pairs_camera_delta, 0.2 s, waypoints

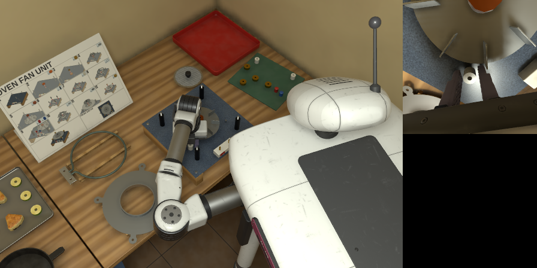R -38 41 1464, 0 56 83, 100 -2 2, 28. Base. Camera 1311, 0 -56 -83

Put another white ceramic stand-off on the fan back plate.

position x=+0 y=-17 z=-24 rotation rx=+0.0 ry=+0.0 rz=+0.0 grip=+3 | base forward=+0 left=+0 turn_left=+0.0
